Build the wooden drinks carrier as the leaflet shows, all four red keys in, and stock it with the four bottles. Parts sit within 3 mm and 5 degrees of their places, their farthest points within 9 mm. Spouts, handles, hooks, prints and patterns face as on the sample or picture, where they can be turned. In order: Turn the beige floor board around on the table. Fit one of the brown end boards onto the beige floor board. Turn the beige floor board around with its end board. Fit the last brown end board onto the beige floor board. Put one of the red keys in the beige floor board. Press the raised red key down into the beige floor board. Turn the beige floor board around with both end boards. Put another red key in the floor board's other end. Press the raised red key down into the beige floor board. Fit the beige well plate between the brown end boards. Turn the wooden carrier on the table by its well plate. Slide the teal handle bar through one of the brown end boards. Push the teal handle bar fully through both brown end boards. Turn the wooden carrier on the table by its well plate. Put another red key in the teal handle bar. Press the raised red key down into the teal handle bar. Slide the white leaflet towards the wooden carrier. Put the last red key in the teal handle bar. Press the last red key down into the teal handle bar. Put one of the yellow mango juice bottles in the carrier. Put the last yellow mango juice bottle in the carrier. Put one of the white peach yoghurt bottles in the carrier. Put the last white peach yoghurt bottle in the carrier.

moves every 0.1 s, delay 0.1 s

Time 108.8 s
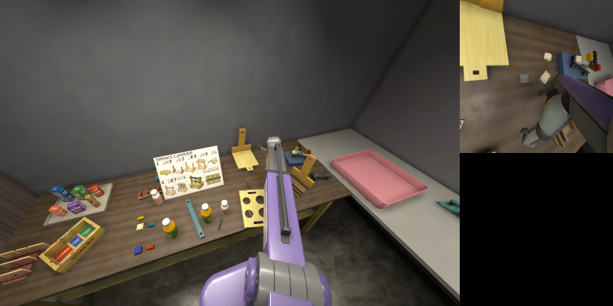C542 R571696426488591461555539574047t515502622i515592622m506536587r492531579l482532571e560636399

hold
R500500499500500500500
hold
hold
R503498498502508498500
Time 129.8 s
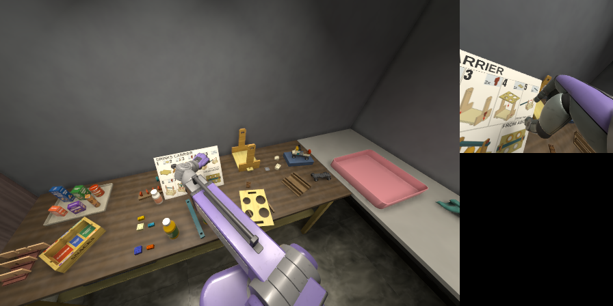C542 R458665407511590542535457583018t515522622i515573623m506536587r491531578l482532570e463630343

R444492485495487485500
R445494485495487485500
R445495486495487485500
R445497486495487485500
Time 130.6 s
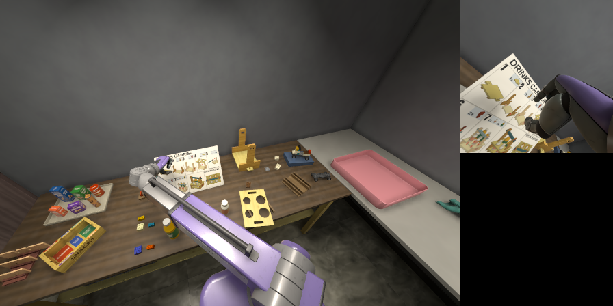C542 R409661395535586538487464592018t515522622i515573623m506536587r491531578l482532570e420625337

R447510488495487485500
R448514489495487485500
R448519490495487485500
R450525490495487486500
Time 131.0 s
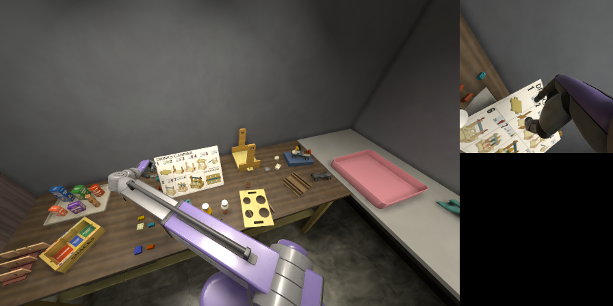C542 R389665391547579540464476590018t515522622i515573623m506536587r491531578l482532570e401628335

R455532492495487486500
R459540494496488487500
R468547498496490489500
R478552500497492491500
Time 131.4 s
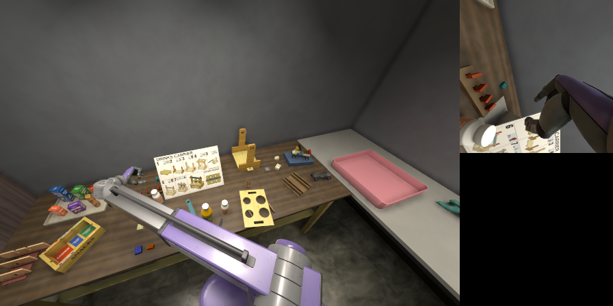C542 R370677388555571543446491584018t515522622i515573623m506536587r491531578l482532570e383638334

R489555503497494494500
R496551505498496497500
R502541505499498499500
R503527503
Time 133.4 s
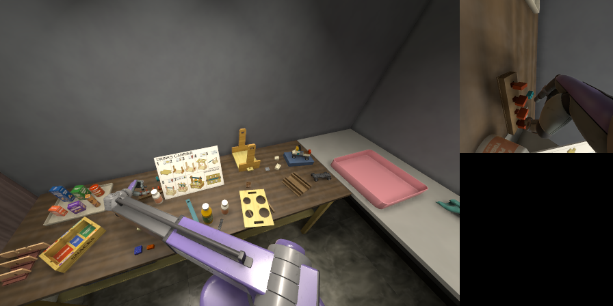C542 R365705390558567546438500579018t515522622i515574623m506536587r491531578l482532570e377662336

R514513510501502500500
R513512508t500502500
R510509506t500504500i500497500
R507506505t500503500
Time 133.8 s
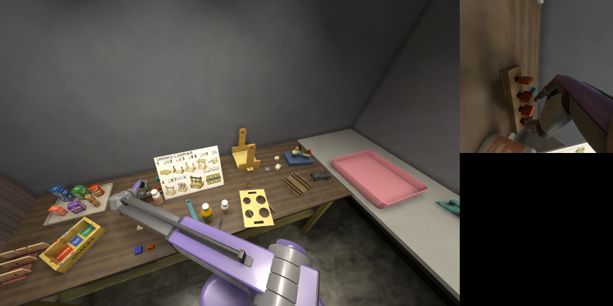C542 R369710393559567545440499580018t515522622i515574623m506536587r491531578l482532570e380667339

R504502503t500503499i500498500r500500499
R503500501t501514496i501488498m500499497r500499497l501500498
Rt499500500i500499500m500500499r500500499l501500500
R501499499t499501501i499499500
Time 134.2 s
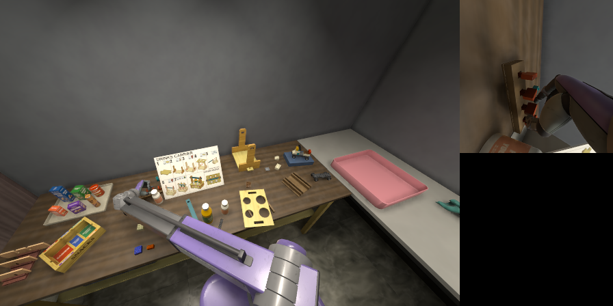C542 R371712395559567545440499580009t515528621i516569623m506536587r492531578l482532570e382668340

Rt501508498i501492499m500500499r500500499l501500500
Rt503524491i503476493m500498496r500499496l501499497
Rt505534483i506465486l501499496
Rt504532485m500498496r500499496l502499496
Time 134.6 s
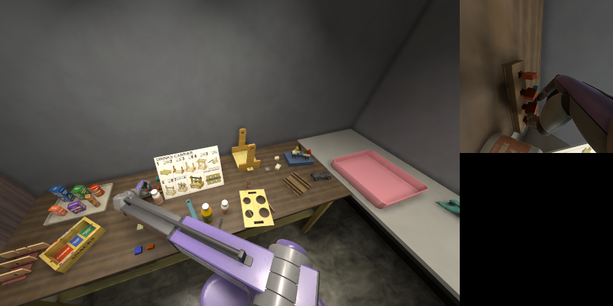C542 R371712394559567545440499580005t515531621i515566622m506536584r492531577l482532569e382668340

Rt504532484m500498496r500499496l502500496
R501496500m500499496r500499496l501500496
R501493500m500499496r500499496l501499496
R501489500m500499496r500499496l500499496
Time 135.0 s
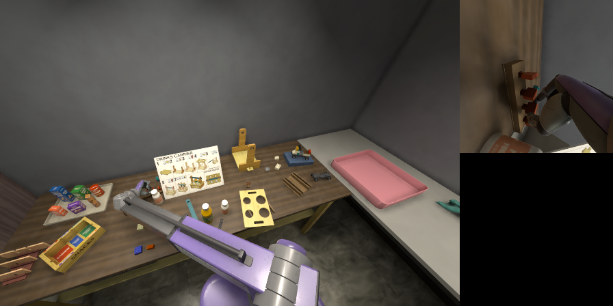C542 R371711394559567545440499580003t515531621i516565622m506533579r492530572l484531563e382668340

R501487499m500499496r500499496
R501483499m501499496r500499496l500500498
R501477499m501499496r500500496l500501498
R501473500
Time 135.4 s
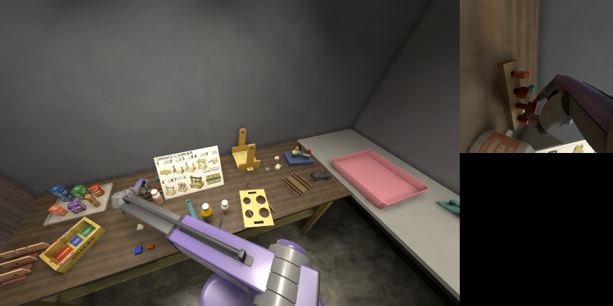C542 R371707394559567546439499580002t515531621i516565622m507532575r492528568l483530559e382664340

R501472500m500500497r500500497
R501478500
Rm500501498r500500497
R501496500
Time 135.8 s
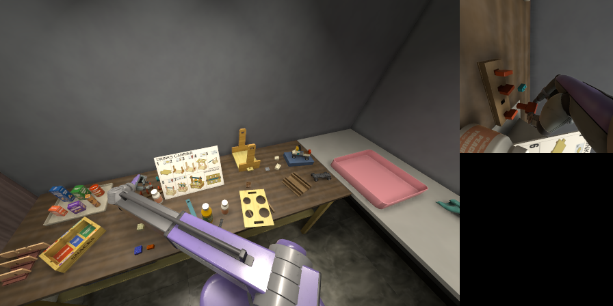C542 R371697394559567545440499580002t515531621i516565622m507532571r492528565l483531557e382656340

hold
hold
R502485499
R502470499
R504453500
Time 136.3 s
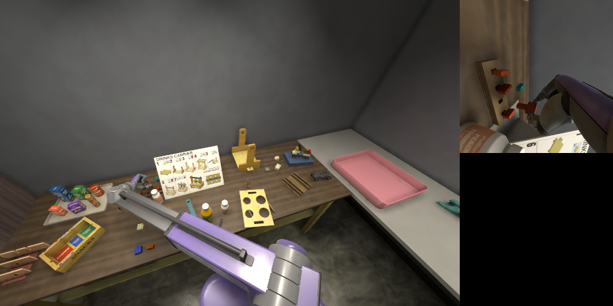C542 R371695395559567545440499580003t515531621i516565622m507533570r492529564l483531557e382654340

R506445500
R508440501500499500500
R511438501500498500500
R515439502500497500500
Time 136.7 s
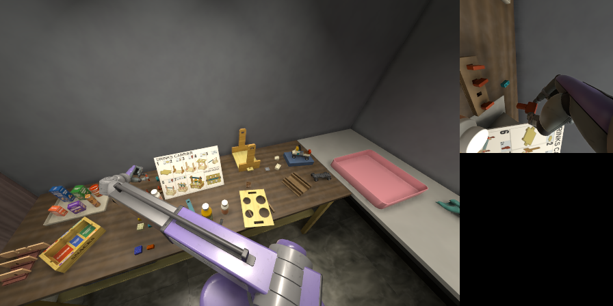C542 R372676395559567546439499579003t515531621i516565622m507533570r492529564l483531557e385637340

R520440503500496500500
R525444504501495500500
R531447504501494500500
R539452505501493500500
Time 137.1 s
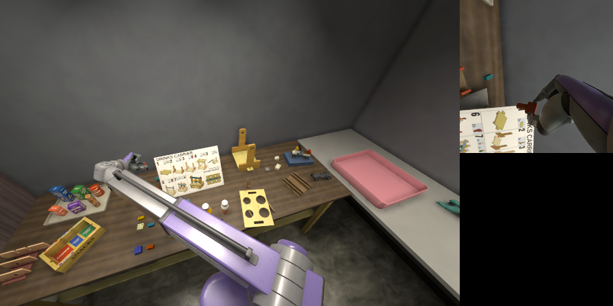C542 R379653396556567549435499576003t515531621i516565622m507533570r492529564l483531557e394617340

R546458507501492500500
R552468508501491500500
R557477509501490500500
R560487510500489500500
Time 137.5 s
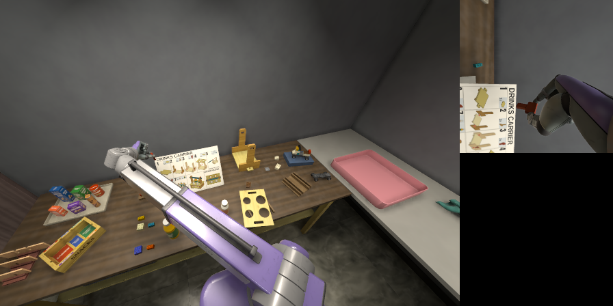C542 R395636399550567555427498568003t515532621i516565622m507533570r492529564l483531557e414603340

R562494510500488500500
R562502510501488500500
R562507510501488500500
R561512511501489500500
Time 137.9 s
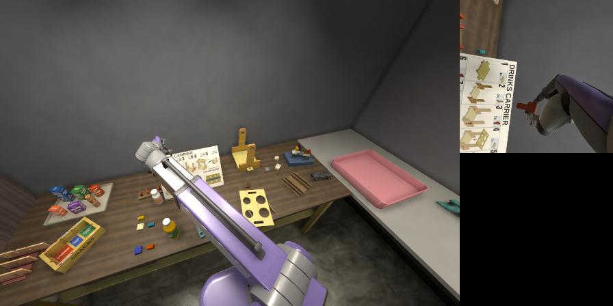C542 R423634403541566563417498556003t515532621i516565622m507533570r492529564l483531557e446602341

R560515512500489500500
R559518513500489501500
R558520516500488501500
R555522520501488500500
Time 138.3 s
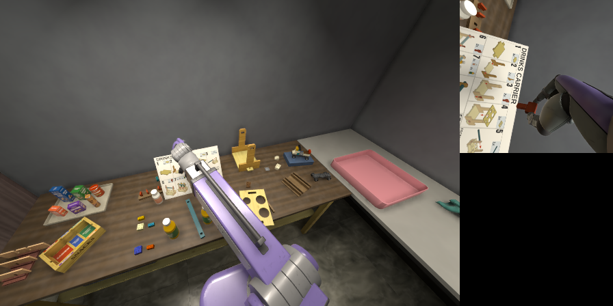C542 R446640408530566569409497542003t515532621i516565622m507533570r492529564l483531557e473608344

R553524524501489500500
R552525524500490500500
R553527522500490500500
R553528517500489500500
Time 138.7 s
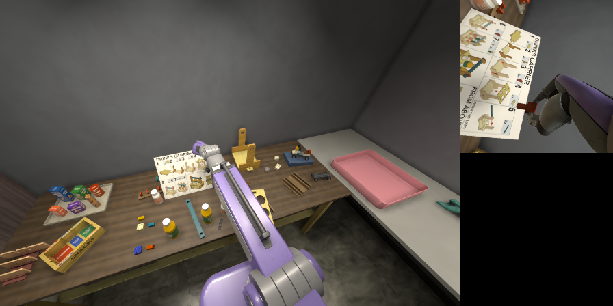C542 R466650416519566573404497528003t515532621i516565622m507533570r492529564l483531557e495616352

R554528513501489500500
R555528508501490500500
R556529503500490500500
R555529500500490500500
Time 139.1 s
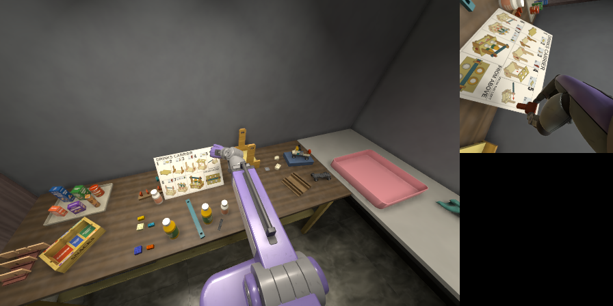C542 R486661422508565575401496514003t515532621i516565622m507533570r492529564l483531557e516625358

R554529499500490500500
R554530502500490500500
R553530506500490500500
R553532511500489500500
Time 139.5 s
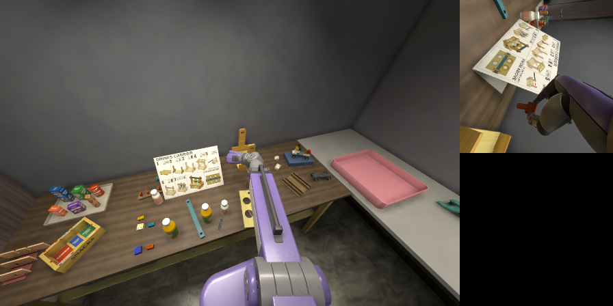C542 R507673422497565576400495500003t515532621i516565622m507533570r492529564l483531557e536635362

R552532514500489500500
R552531515500490499500
R551531516500490499500
R546531519500491500500
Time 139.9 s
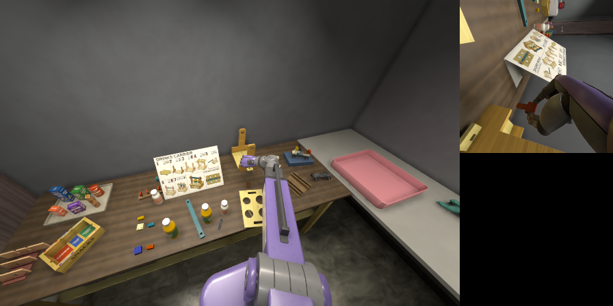C542 R527685427486564575401495485003t515532621i516565622m507533570r492529564l483531557e557646372

R538530522500492500500
R522527523
R506523523
R496518521
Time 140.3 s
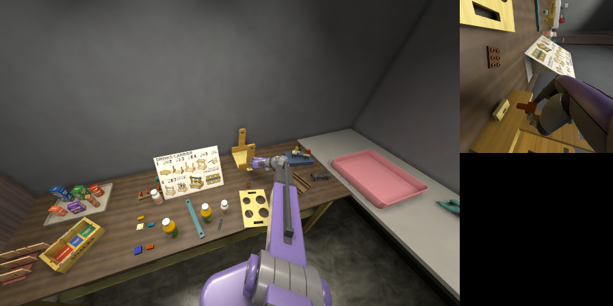C542 R541697435477564574403495474003t515532621i516565622m507533570r492529564l483531557e572657385

R494515518
R496509510
Rt506531485
hold
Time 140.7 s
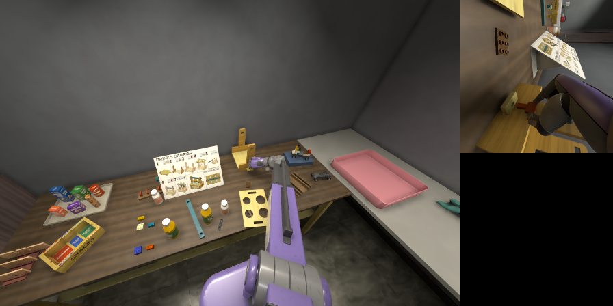C542 R540704443478564573403495475003t515532621i516565622m507533570r492529564l483531557e571663392

hold
hold
hold
hold
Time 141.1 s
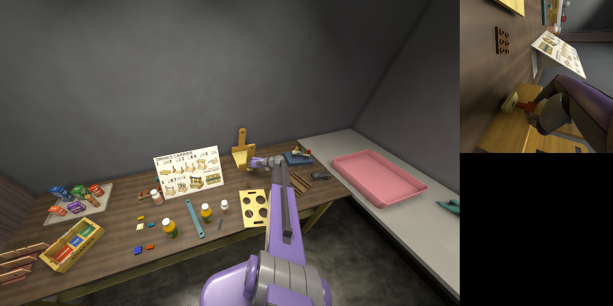C542 R540704443478564574403495475003t517531621i516565622m507533570r492529564l483531557e571663392

Rt503531484
hold
hold
R500501500500497502500
R500503501501495504500
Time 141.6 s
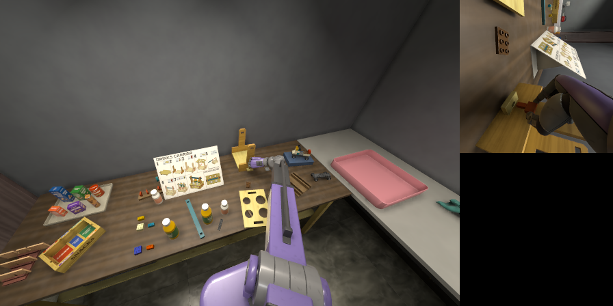C542 R540704443478564574403495475003t517531621i516565622m507533570r492529564l483531557e571663392

R501505503501495504500
R500505502501497502500t502531485i506466486
R500505501
R500505500
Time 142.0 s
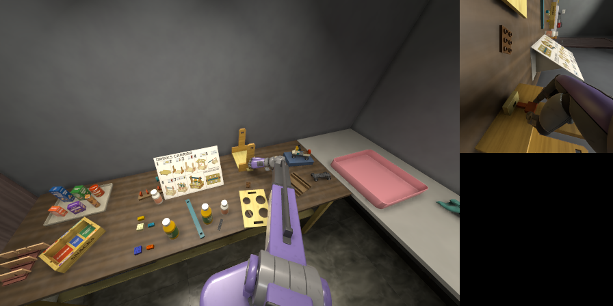C542 R540705444471562573405492469003t517531621i516565622m507533570r492529564l483531557e573666395

R502503501
R502502501
R500501500501500497500
R498502499502500495500
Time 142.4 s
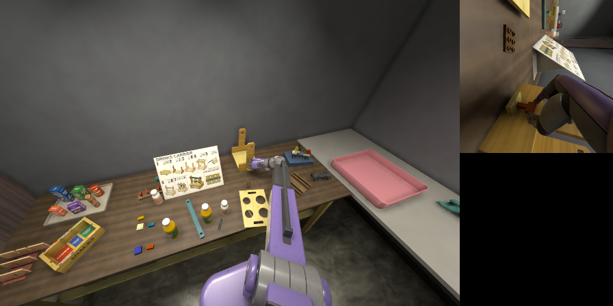C542 R540707444471562573405492469003t516532621i515565622m507533570r492529564l483531557e574667395

R497502499502500495500
R497503499501500496500
R498503499
R499502500500500499500
